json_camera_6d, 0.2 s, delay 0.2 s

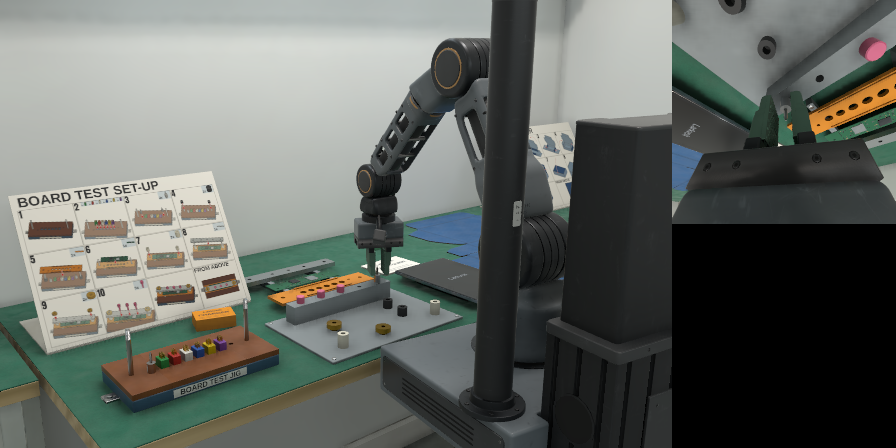R 89 92 1431, 1 97 25, -99 4 -14, 18. Base. Camera 1322, -1 -97 -25
{"arm": {"position": [0.089, 0.092, 1.431], "rotation": [0.144, 0.242, -0.959, -0.989, 0.045, -0.137], "gripper": 0.018}, "base": [0.000, 0.000, 0.000]}

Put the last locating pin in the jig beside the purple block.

{"arm": {"position": [0.089, 0.095, 1.432], "rotation": [0.144, 0.243, -0.959, -0.990, 0.044, -0.138], "gripper": 0.000}, "base": [0.000, 0.000, 0.000]}
